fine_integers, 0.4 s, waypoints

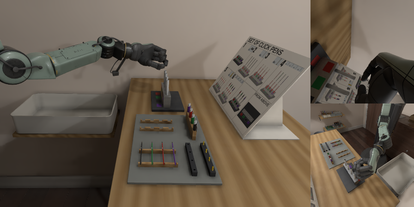R 792 301 966, 79 -54 -28, 58 81 7, 3, tips 22 40 128, 24 73 131, 8 51 88, -13 48 79. Camera 544 -578 1225, 20 88 -43, 98 -21 3
79173,30119,96645,6142,17696,-3684,256,2226,4034,12834,2401,7255,13075,830,5144,8791,-1329,4822,7927

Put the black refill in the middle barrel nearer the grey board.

76343,23253,96528,8764,18559,-2876,225,2234,4041,12836,2401,7248,13067,830,5206,8925,-1327,4822,7901
